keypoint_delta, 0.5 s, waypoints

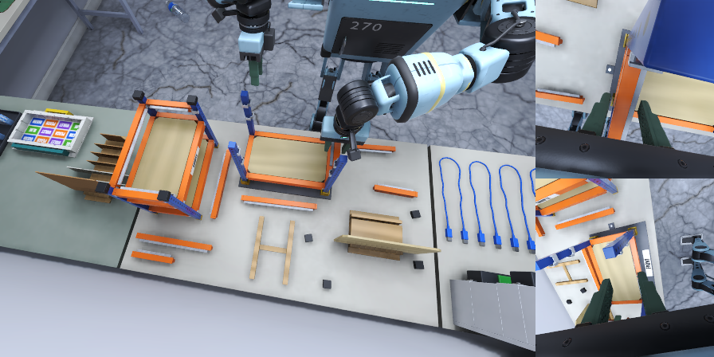R -53 505 470, -3 98 -21, 16 21 96, 36. L 167 648 326, 0 100 0, -99 0 16, 39. Base. Camera 834, -4 94 34, 100 5 0

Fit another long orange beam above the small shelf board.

R522535448501501504501500504 L507441503500500499500501499 B500500500
